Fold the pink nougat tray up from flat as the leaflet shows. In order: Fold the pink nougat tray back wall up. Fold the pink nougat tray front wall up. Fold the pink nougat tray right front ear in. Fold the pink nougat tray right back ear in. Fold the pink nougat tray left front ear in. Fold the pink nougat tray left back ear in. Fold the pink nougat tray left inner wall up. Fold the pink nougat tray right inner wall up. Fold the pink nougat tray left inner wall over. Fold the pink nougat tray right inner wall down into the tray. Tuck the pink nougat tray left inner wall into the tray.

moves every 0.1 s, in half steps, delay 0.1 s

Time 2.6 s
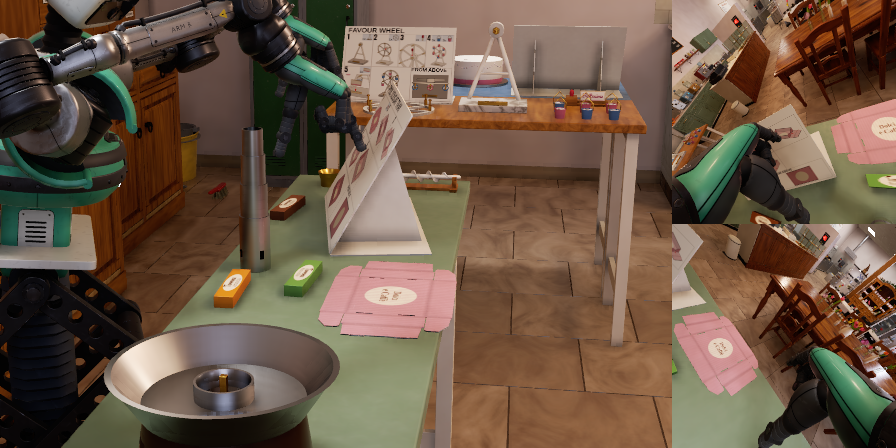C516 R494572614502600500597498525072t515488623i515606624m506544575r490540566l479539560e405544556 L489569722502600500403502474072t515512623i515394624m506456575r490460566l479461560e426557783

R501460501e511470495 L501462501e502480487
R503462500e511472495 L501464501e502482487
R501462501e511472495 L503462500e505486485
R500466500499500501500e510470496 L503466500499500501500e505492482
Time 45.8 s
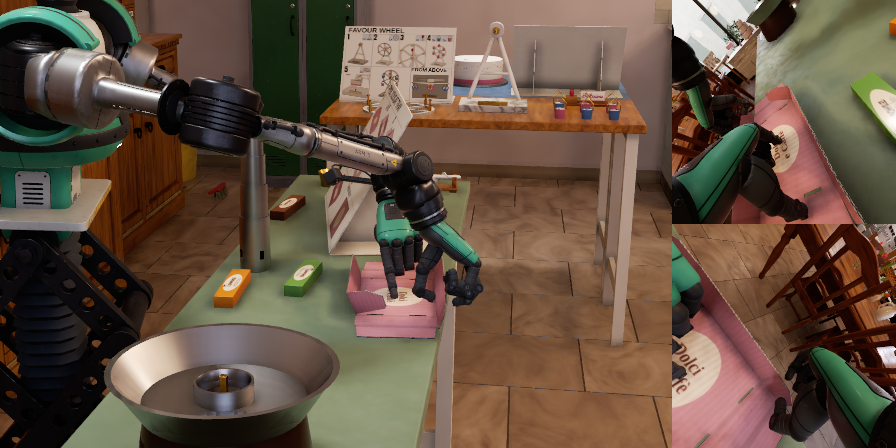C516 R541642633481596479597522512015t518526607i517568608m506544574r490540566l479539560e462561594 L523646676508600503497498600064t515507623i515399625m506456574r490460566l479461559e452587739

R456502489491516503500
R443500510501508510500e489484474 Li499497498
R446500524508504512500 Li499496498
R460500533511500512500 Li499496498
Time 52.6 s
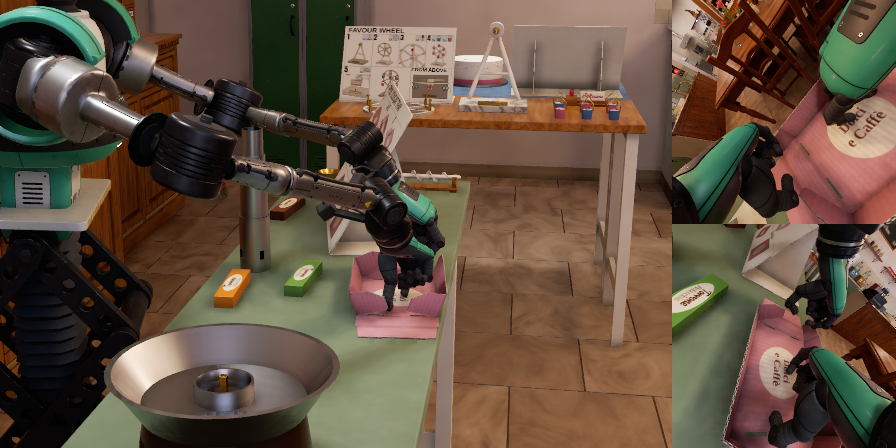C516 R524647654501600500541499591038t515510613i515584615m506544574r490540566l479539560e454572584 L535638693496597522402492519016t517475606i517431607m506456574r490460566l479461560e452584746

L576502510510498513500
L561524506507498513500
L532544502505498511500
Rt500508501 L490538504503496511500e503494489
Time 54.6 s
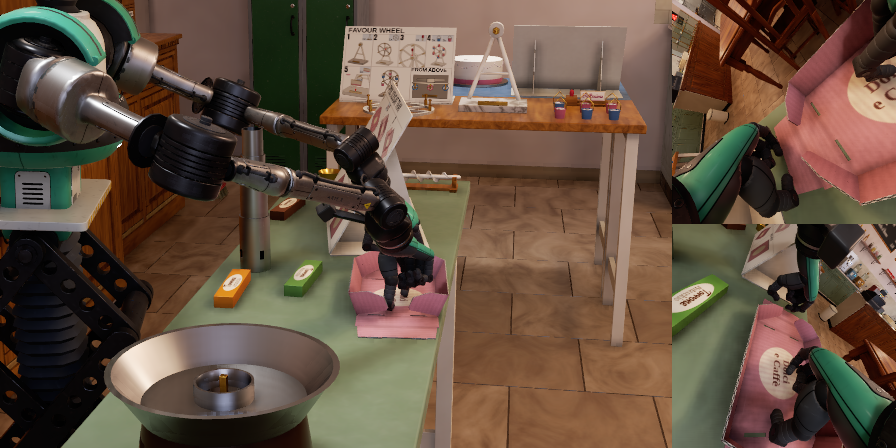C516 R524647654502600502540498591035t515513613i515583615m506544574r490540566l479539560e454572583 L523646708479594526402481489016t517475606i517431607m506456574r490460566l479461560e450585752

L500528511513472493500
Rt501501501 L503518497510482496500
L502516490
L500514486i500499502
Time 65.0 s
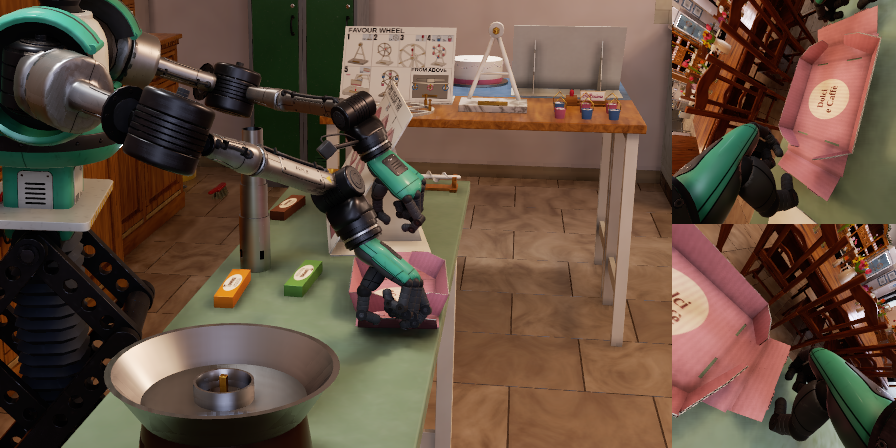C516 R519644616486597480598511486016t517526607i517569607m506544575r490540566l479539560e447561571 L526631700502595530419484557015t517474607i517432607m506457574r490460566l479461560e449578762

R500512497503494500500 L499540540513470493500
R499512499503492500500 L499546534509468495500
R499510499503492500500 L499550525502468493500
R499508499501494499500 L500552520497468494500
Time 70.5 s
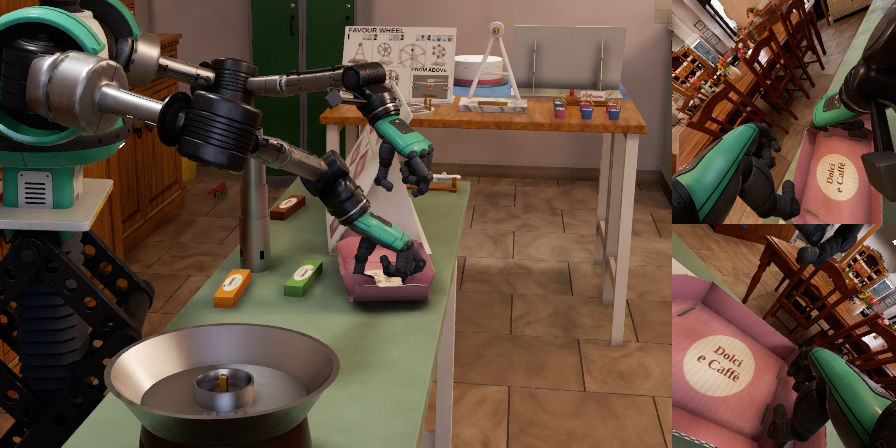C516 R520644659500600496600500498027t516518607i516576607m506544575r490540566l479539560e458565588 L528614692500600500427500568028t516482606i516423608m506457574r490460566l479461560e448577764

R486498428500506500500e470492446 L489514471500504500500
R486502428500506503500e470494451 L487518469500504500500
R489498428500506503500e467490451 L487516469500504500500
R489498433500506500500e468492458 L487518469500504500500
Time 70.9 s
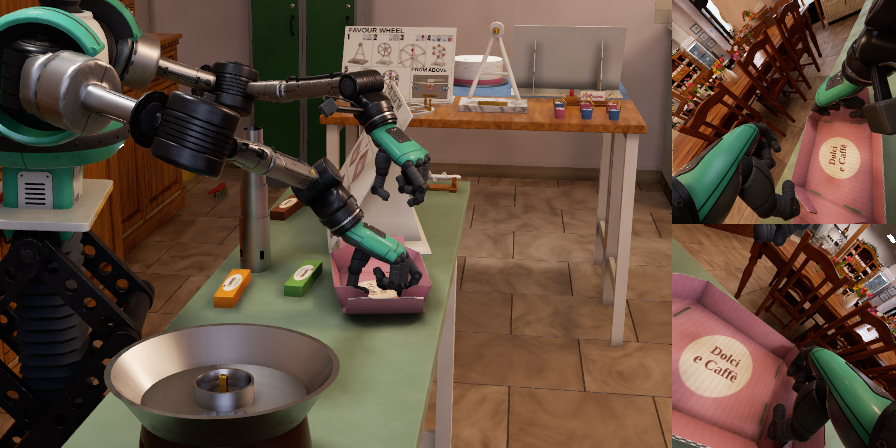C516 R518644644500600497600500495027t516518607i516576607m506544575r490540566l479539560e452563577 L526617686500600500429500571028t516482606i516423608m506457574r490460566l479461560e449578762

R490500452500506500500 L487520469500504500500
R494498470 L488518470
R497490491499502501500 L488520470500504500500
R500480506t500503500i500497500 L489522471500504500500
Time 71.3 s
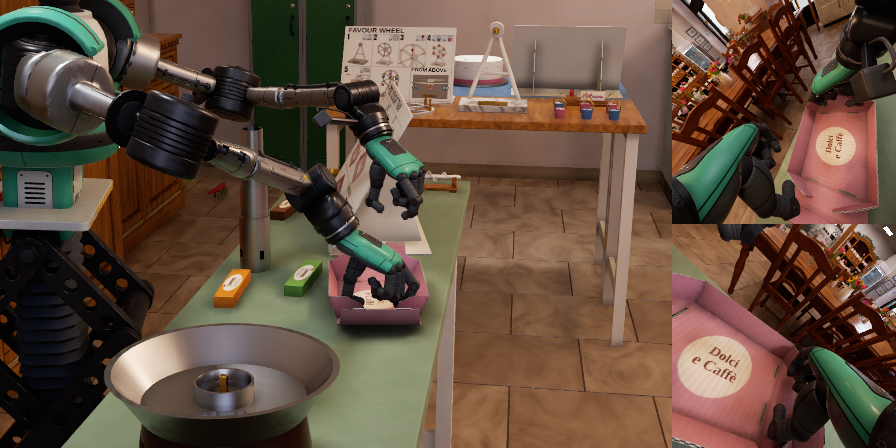C516 R516644635499600497600500491027t516518607i516576607m506544575r490540566l479539560e448562572 L523621680500600500431500572028t516482606i516423608m506457574r490460566l479461560e449580758

R500468506497500503500t500505500i500495500 L489522471500504500500
R499460493497498506500 L489524471
R491460464496498507500i500495500 L489526474500504500500
R486466439496496507500 L489526474
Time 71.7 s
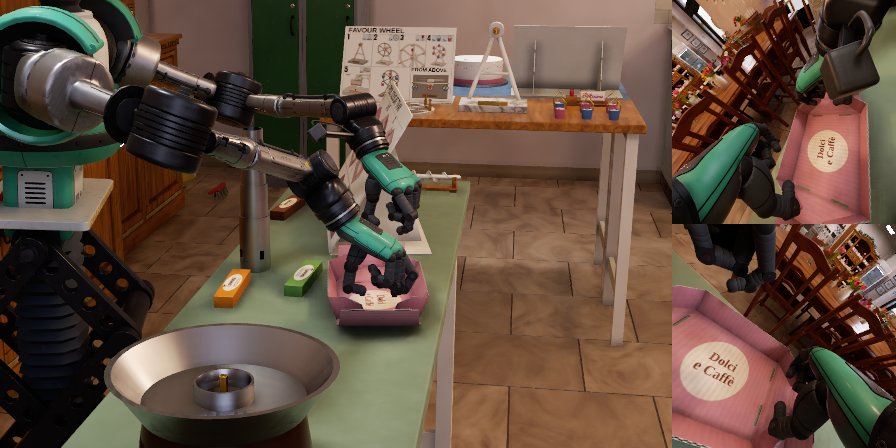C516 R515637634497600495600503492020t516522607i517572607m506544575r490540566l479539560e446559570 L521627674500600500433500574028t516482606i516423608m506457574r490460566l479461560e450583755

R481480425497496508500i500498500e454478455 L492526480500504500500
R481492422497498508500t500500499i500497499m500500499e454484461 L493524484499504499500
R483502433496498510500t501507498i502491497m500500497r500500497l500500498e463490469 L496520493499504499500
R488504450496496507500t501501500i500499500m500500499r499500500l501500500 L499514499500504500500
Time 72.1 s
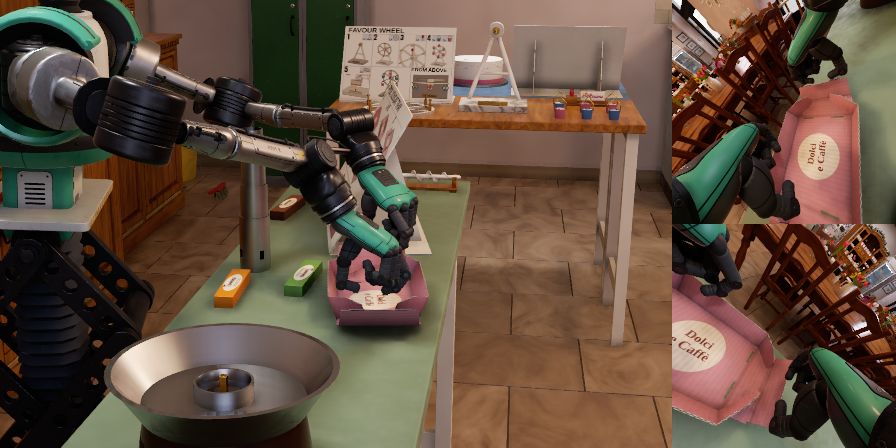C516 R512633621492599492600507494018t516523606i517569607m506544574r490540566l479539560e439556563 L519632670500600500435500576028t516482606i516423608m506457574r490460566l479461560e449585753

R494504473497498506500t501505499i501497499m500500499r500500499l500500499
Rt500498501i499505502m500500502r500500501l500500501
Rl500500501
Rt500498501r500500501
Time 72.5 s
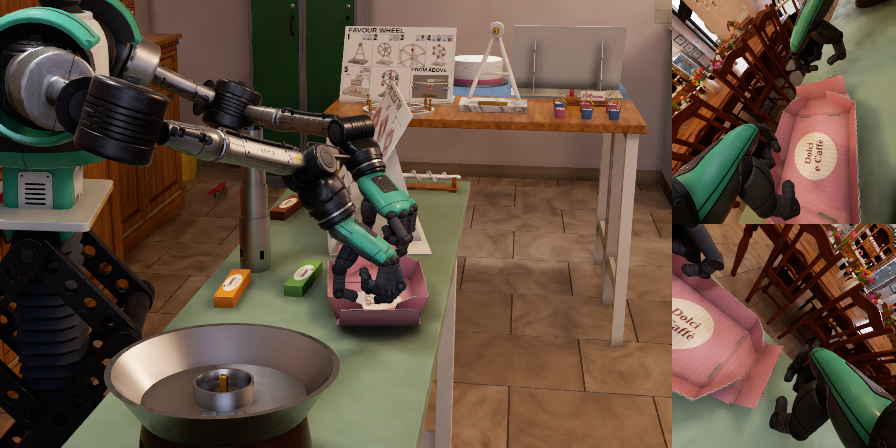C516 R510634614489599490599511495013t517527606i518566607m506543574r490540565l478539559e435556560 L519633670500600500436500577028t516482606i516423608m506457574r490460566l479461560e449585752

L499502499
R501504501499498499500 L496520498500498500500
R503510500499494499500 L494540497500494500500
R506518500 L492554497500494500500
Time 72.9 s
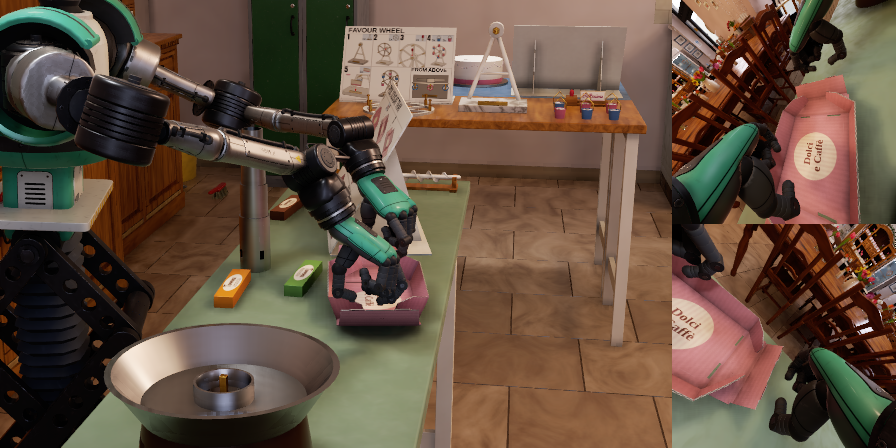C516 R510635614489599490599510496016t517526606i517569608m506544574r490540566l478539560e436556561 L519636670500600500436500577028t516482606i516423608m506457574r490460566l479461560e448587752

R506522500500494500500 L492558497500494500500e492516494
R504526502499494501500 L494550497500494500500
R506526500499494501500 L496536498500494497500
R506524500499494499500 L496528498
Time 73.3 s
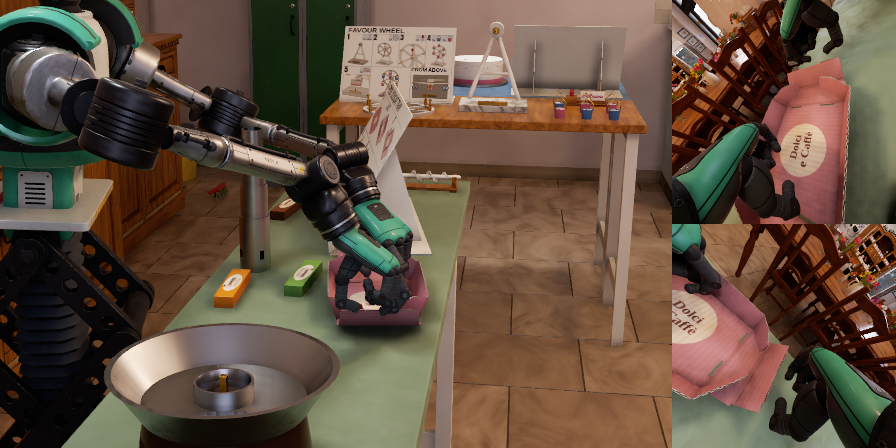C516 R512639614489599489599511499016t517526606i517569608m506544574r490540566l478539560e437557561 L518646669500600500433500574028t516482606i516423608m506457574r490460566l479461560e447590751

R503520500499494499500 L497524500500498500500
R500514500500496500500 L500520500
R501508501500496500500 L499522501
R501502516503496500500 L499524501
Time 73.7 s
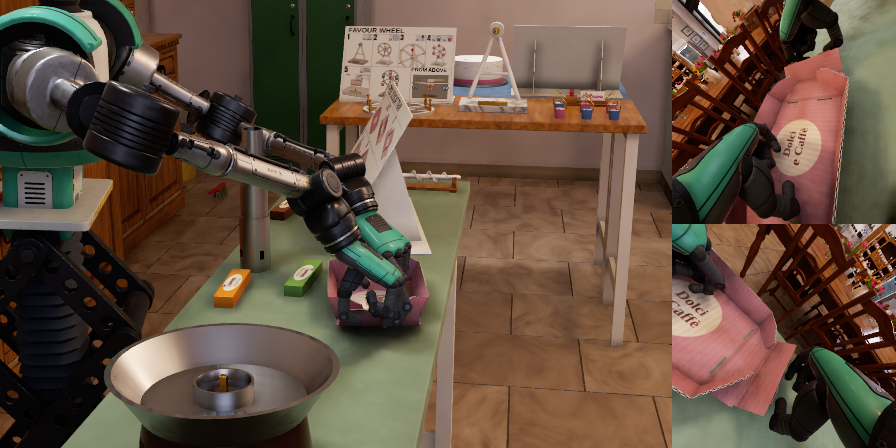C516 R512643614490599487599511503016t517526606i517569608m506544574r490540566l478539560e438558563 L517650669500600500431501573027t516483606i516424607m506457574r490460566l479461560e446591750

R504496530
R505488537503498500500
R505482540501496501500 Li500501501
R502476540501494501500 Lt501501500
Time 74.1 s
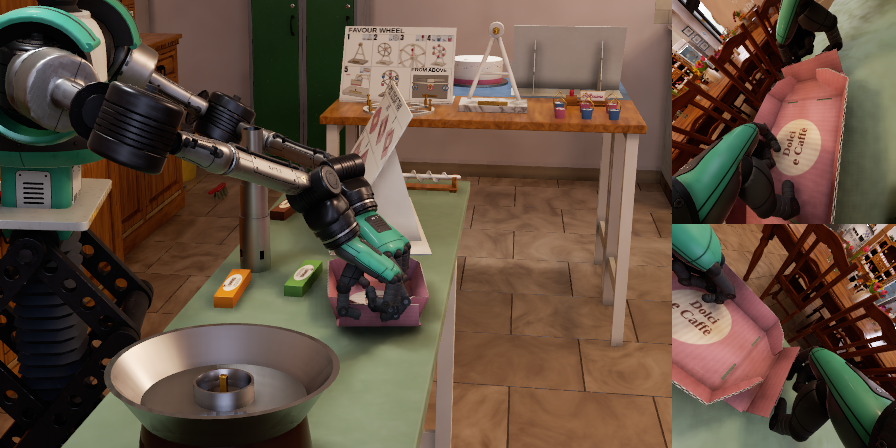C516 R512641620490599489599510506016t517526606i517569608m506544574r490540566l478539560e441559565 L517650669501600500431501572027t516482606i516423607m506457574r490460566l479461560e446592750

R503474541504490502500
R505474540506486500500e511486509 Lt501501501
R505478540506482500500
R505486540504476502500
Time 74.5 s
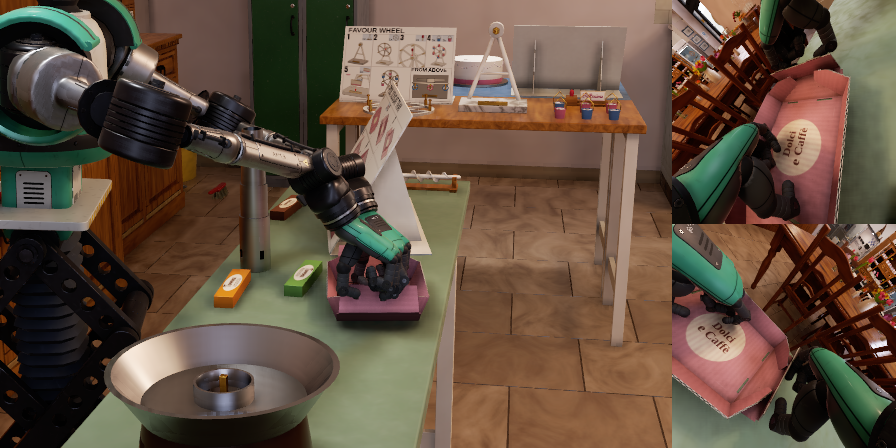C516 R512636628491599491598510514016t517526606i517569608m506544574r490540566l478539560e443556566 L517650669501600500431501573027t516483606i516424607m506457574r490460566l479461560e446591750

R505496534504472502500 Li500500501
R507506521503468503500
R507514510501466504500t500497500i500503500
R504520504498470504500
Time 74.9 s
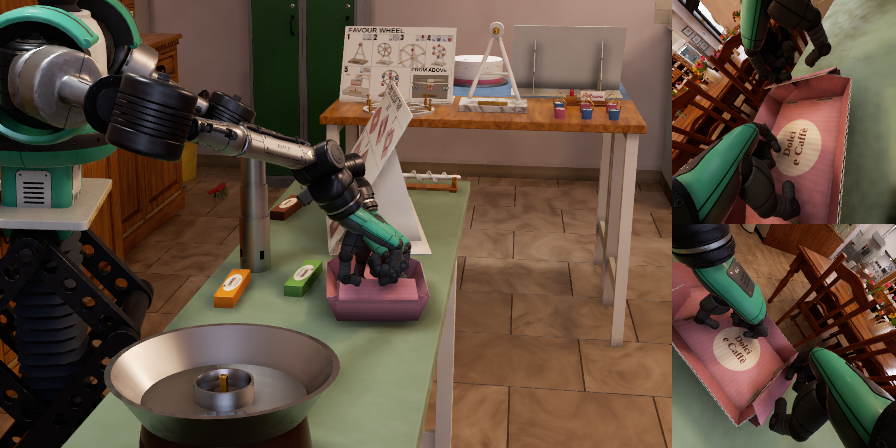C516 R513635635492599491593511535015t517525606i517568607m506544574r490540566l478539560e444556567 L517650669501600500431501573027t516483607i516424607m506457574r490460566l479461560e446591749

R500522503496476501500
R499520501i499504502 Lt502500500
R497518500i499504502 Li500500502
Ri499504503
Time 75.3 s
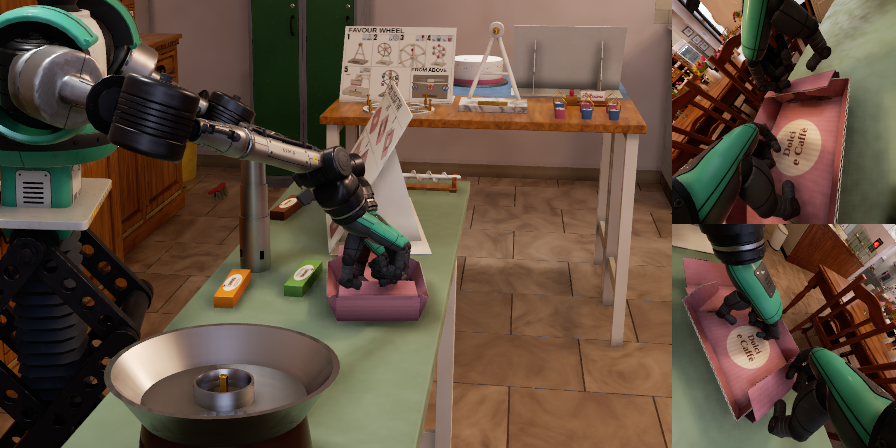C516 R513636636494599488587511547019t517523606i517570606m506544574r490540566l478539560e445557568 L517650669501600500431501573027t516482606i516424607m506457574r490460566l479461560e446591749

hold
Ri499503503
hold
Ri499503503 L499520501t501503501i499497502
Ri499503504 L499500501t500506504i498495505
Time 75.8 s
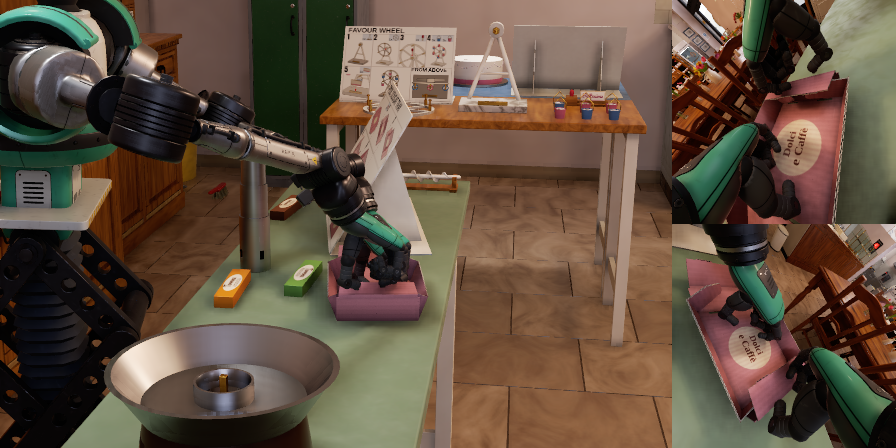C516 R513636636494599488587511548020t517523606i517571606m506544574r490540566l478539560e445557568 L517650669501600499431501573027t516482606i516424607m506457574r490460566l479461560e446591750

L499476501t500507504i498494505
L501454504t499506503i498494504
L503440509500498500500t500497498i501501498
R499514493 L501432516503486500500t501489496i502509495
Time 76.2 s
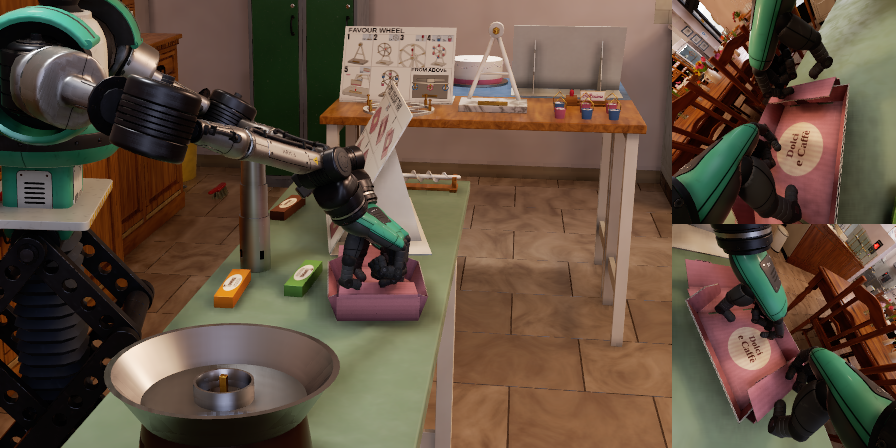C516 R513636637494599489587511548019t517523606i517570607m506544574r490540566l478539560e444557568 L517644669500600500431500572037t516489610i515418613m506457574r490460566l479461560e447589752

Ri498505504 L498430524506474503500t501487497i502512496
L496436545507466504500t500494499i500501500
Ri498506504 L493448568507464504500t500496498i501504498m500500499r500500499l500500499e493476548
L491470583508464503500t499503499i500503499m500500499r500500499l501500500
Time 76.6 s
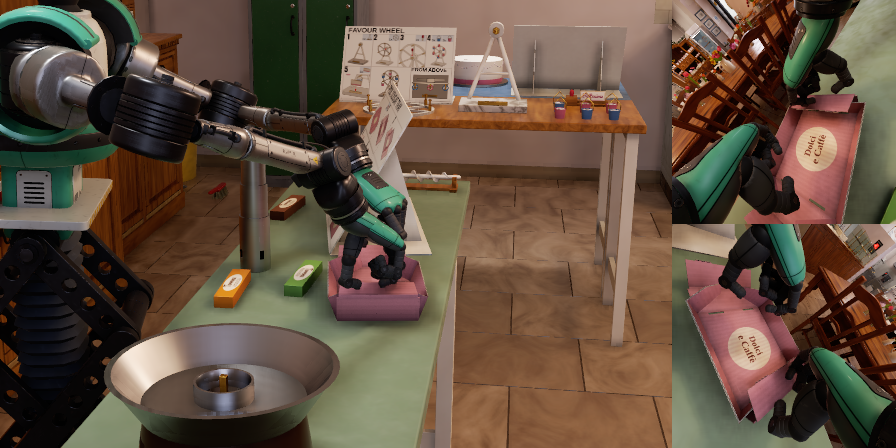C516 R513636637494599489587510548019t517523606i517570608m506544574r490540566l478539560e445557568 L516630677499600503418498558021t517477607i516426609m506457574r490460566l479461560e446585760

L491488592508466503500t500500499i501505499m500499500r499500500l501500500
Ri498507503 L489512590507466504500t500499500m500500501r500500501l500500501
L491532583507464504500i500503499m500501500r500500499l499500500
L493552565508464506500t501491498i501509496m500500497r500500497l500500498
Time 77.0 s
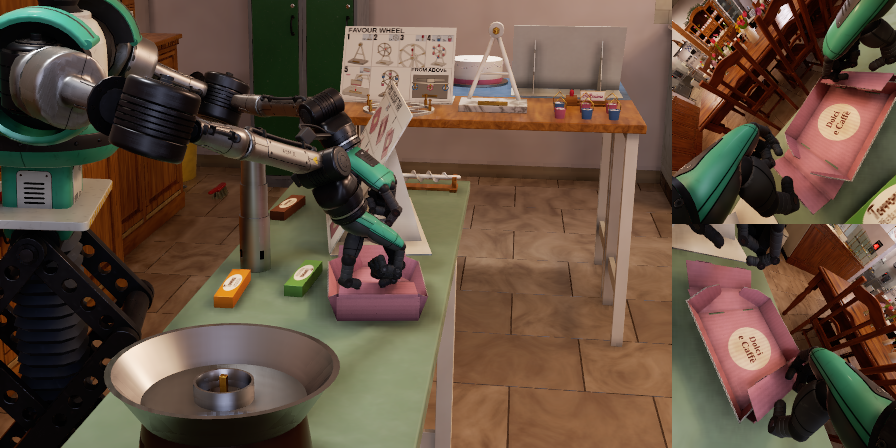C516 R513636637494599489587510548019t517523606i517570608m506544574r490540566l478539560e444557568 L513628693497600506408495538019t517477606i517431608m506456574r490460566l479461560e442584768

L497562547508466506500t500500501i500501500m500500499r500500499l501500500
L501558524508466503500t500500501i499497502m500500501r500500501
L501542507507466502500t500503501m500500502l500500501
L502520484504478502500
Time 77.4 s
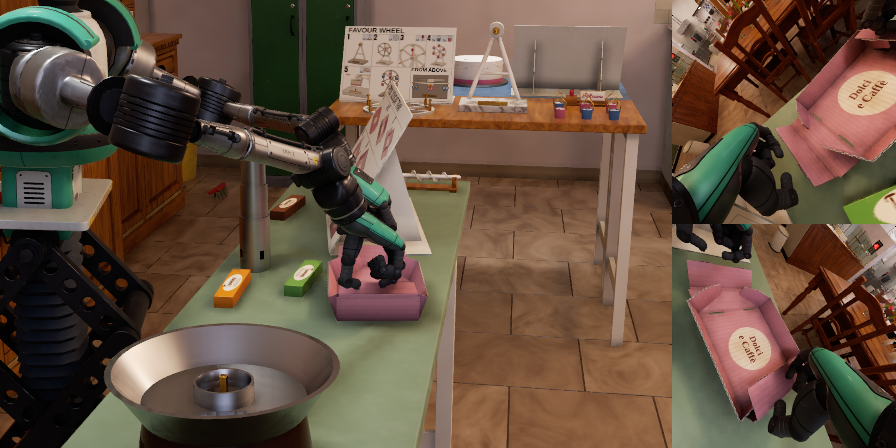C516 R513636637494599489587511548019t517523606i517571608m506544574r490540566l478539560e444557568 L512640704492599510401491510015t517474606i517433608m506457574r490460565l479461559e439589768

L502504470e518500475
L502494462501502501500
L502490462501506501500
L502486459500508500500
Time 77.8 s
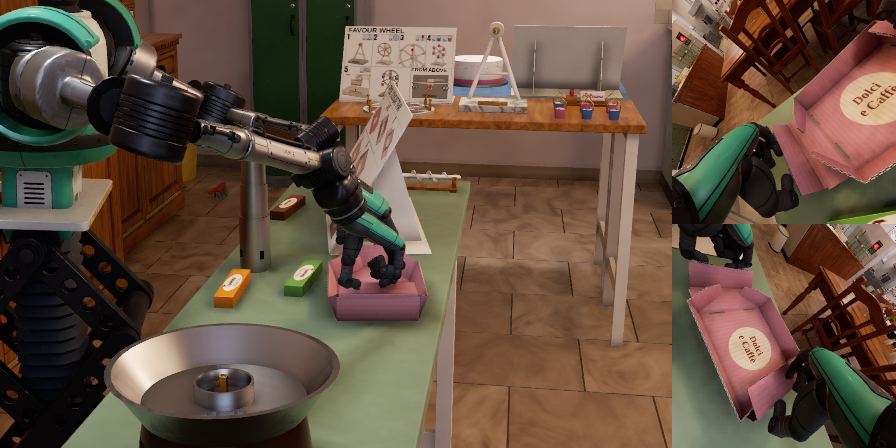C516 R513636637494599489587510548019t517523606i517571608m506544574r490540566l478539560e444557568 L512640699490599511401490504016t517475606i517431608m506457574r490460566l478461560e442589763

L504482458497510500500i500500499
Ri498507503 L504482458494514500500
L504482458494518500500
L504488460496524501500
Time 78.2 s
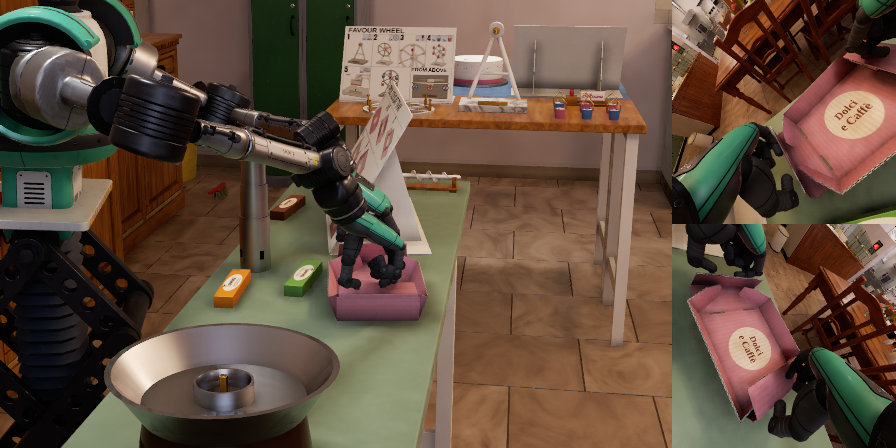C516 R513636637494599489587510548019t517523606i517571608m506544574r490540566l478539560e444557568 L512637691491599509401490511016t517475606i517431607m506457574r490460566l478461560e444588760

L504494466496528501500t500503500i500497500
Ri499507502 L499504479497532503500t499508501i499491500
Ri499506502 L493510490498534504500t499507500i499490500
L496516498503530503500i499495500
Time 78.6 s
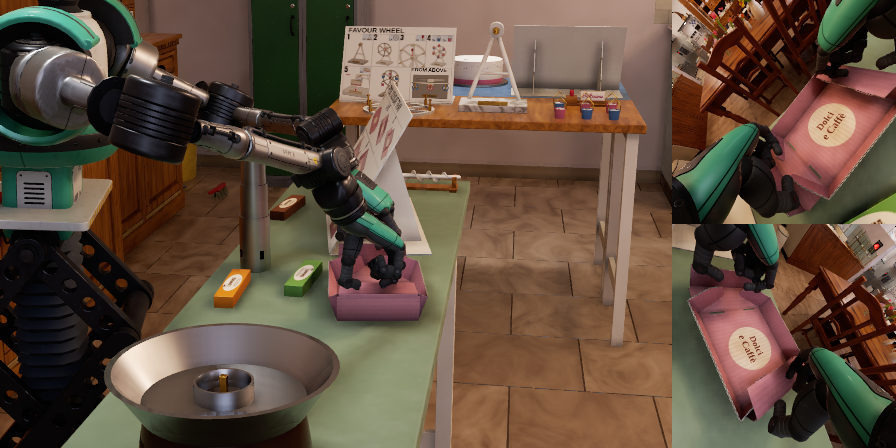C516 R513636636494599489587511548020t517523606i517572607m506544574r490540566l478539560e444557568 L512636684492599509406489533024t517480607i517425607m506457574r490460566l478461560e445588759

L501518499503522500500i500500501
L503514497501512499500i500502500
Ri498505503
L501502499
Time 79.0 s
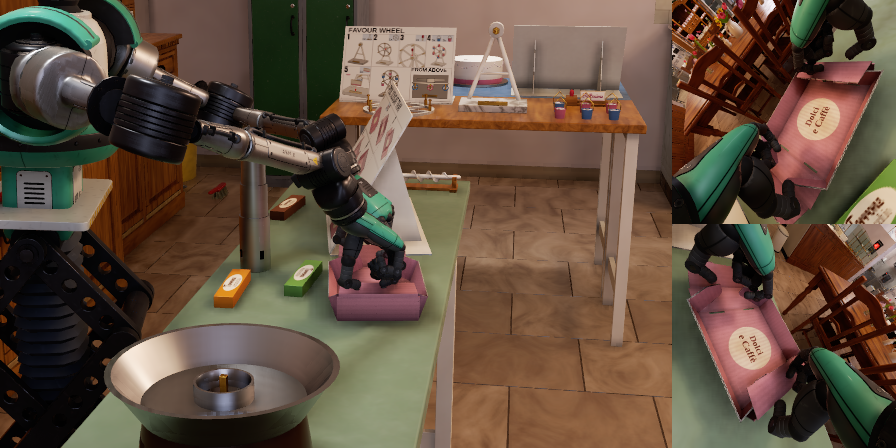C516 R513636636494599489587511548020t517523606i517572607m506544574r490540566l478539560e444557568 L511638684493599512412488546027t516482606i516424608m506457574r490460566l478461560e445588760

hold
Ri498504503
hold
L503502497
hold
L504502499
hold
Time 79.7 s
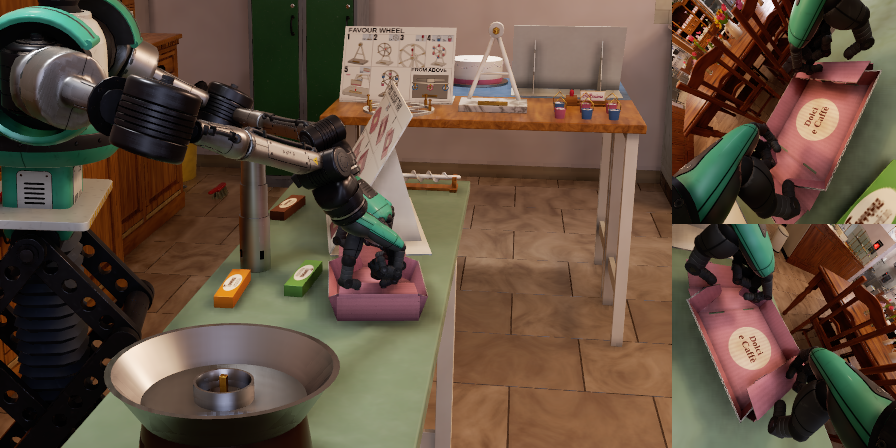C516 R513636637494599489587511548020t517522606i517572607m506544574r490540566l478539560e444557568 L511639684493599512412488546027t516482606i516424607m506457574r490460566l478461560e445588759

Ri499504504
hold
L501488501500496500500t501496500i501505500
L501468510500486500500e507484507
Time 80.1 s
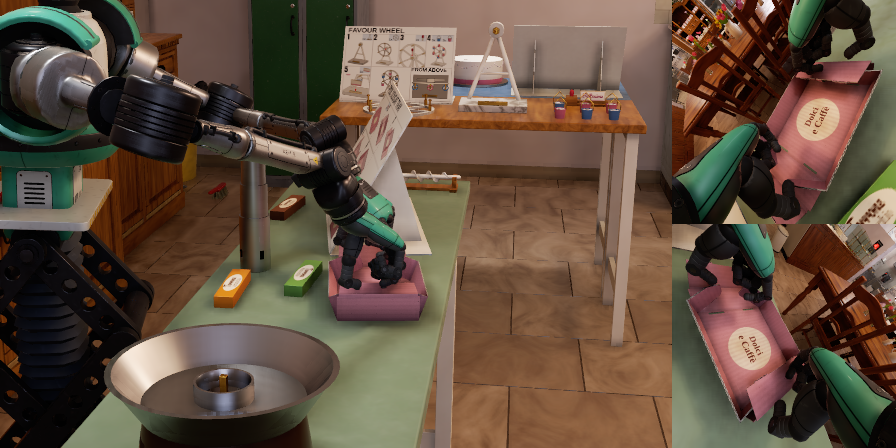C516 R513636637494599489587511548020t517522606i517571608m506544574r490540566l478539560e444557568 L512638684493599511411489545026t516482606i516425607m506457574r490460566l478461560e445588759

L502454528501478499500i500505500
Ri498504503 L503450555503476500500t500498500i500504500
L504474574501476501500t500498500
L507512579500476500500
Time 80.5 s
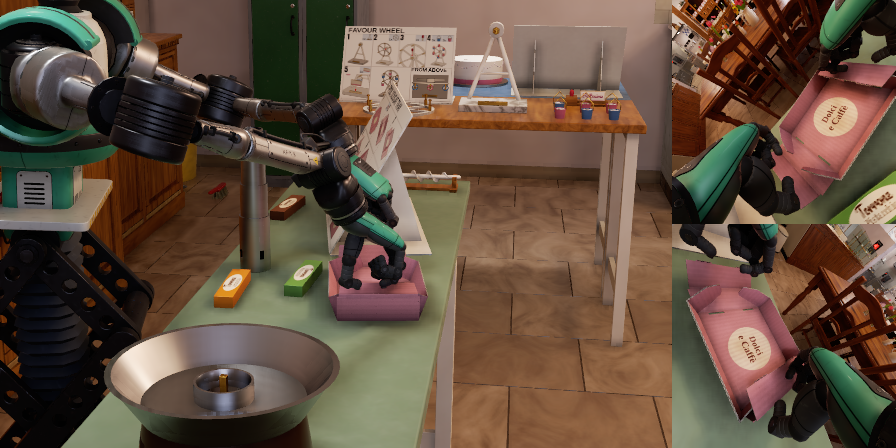C516 R513636637494599489587510548020t517523606i517571608m506544574r490540566l478539560e445557568 L512629692492599511406489531019t517478606i517431607m506457574r490460566l478461560e445585764

Ri499504502 L505548567501476499500t500501500
L503566541501476499500t500496499i501505499m500500498r500500499l500500499
L502566520503474500500t499500500i500501500m499500500r500500501l501500500
L503552506503474500500t500496499i500503499m500500499r500500499l501500499
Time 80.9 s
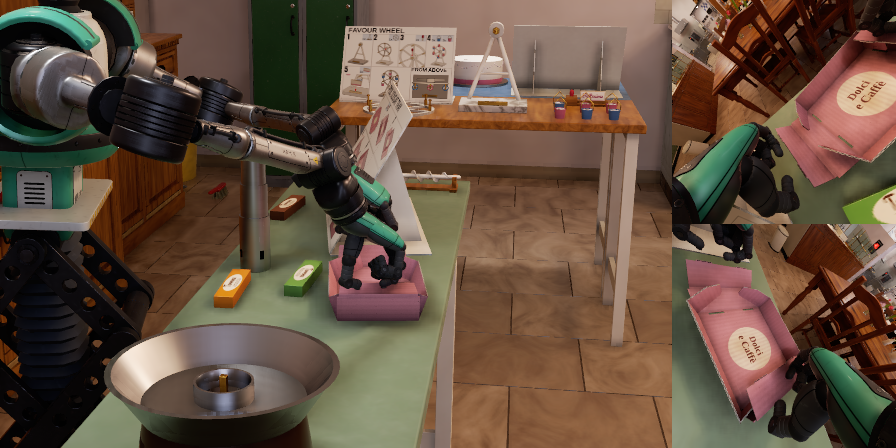C516 R513636637494599489587511548020t517523606i517571608m506544574r490540566l478539560e444557568 L512641704491599509401490512015t517475606i518434607m506457573r490460565l479461559e439588769

L502530490500480500500t500500501i499497501m500500501r500500501l500500501
L501510472497492500500
L502496459496500498500e513500479
L502492456496504501500
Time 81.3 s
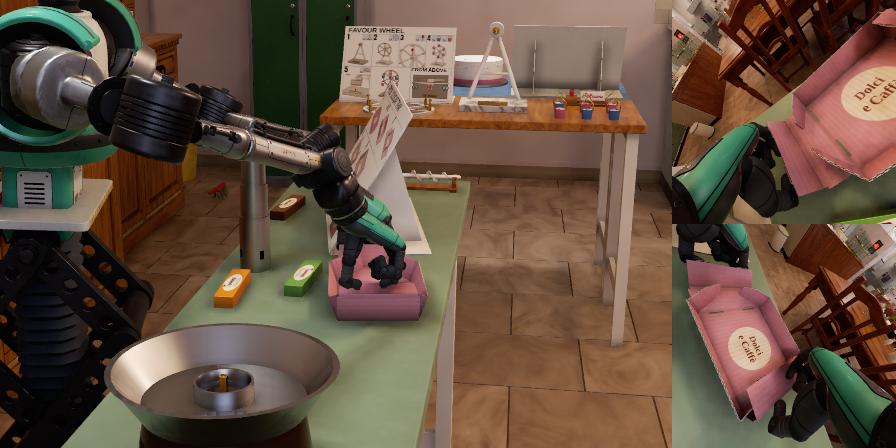C516 R513636637494599489587511548020t517523606i517571608m506544574r490540566l478539560e445557568 L512644700490599507401490504016t517475607i517431608m506457574r490460566l478461560e440591765

L502488459496506501500
L502480462497508500500
L502476468500510500500
L502478470500512500500
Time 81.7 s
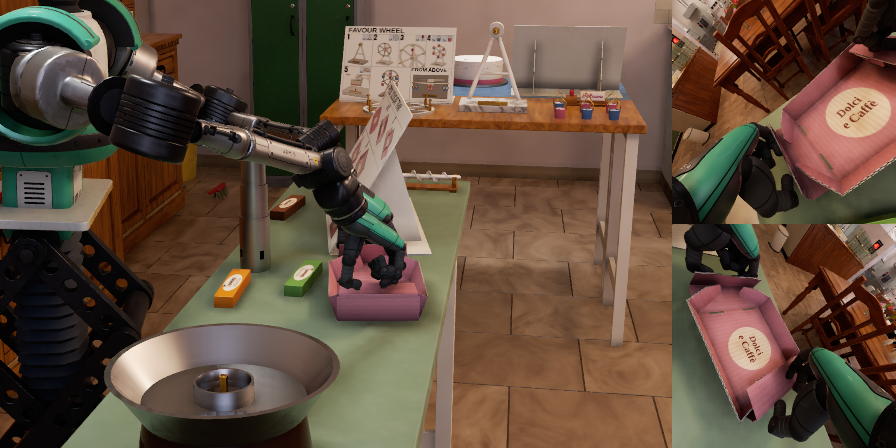C516 R513636637494599489587511548020t517523606i517571608m506544574r490540566l478539560e445557568 L512640692491599506401490509016t517475607i517431608m506457574r490460566l478461560e443590761

L503486477500510500500
Ri499504502 L502494487500506500500
hold
hold
